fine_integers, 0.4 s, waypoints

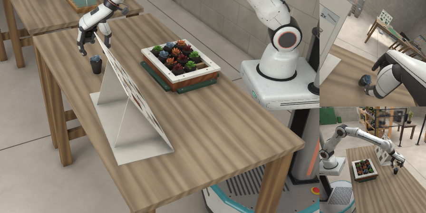R 827 -94 106, 1 0 -100, 100 10 1, 40, tips 21 24 177, 21 109 178, 9 62 105, -14 57 94, -30 55 84. Base. Camera 761 1387 914, -11 -79 -60, -99 13 1
82687,-9376,10560,21034,23225,60,4028,2098,2378,17667,2140,10906,17837,904,6165,10538,-1423,5705,9393,-3010,5546,8425,0,0,0

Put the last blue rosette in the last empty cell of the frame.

82663,-9438,7301,21055,23242,101,2706,2104,3184,17669,2152,9859,17837,907,6137,10482,-1438,5778,9304,-3001,5548,8387,-9,-15,-1
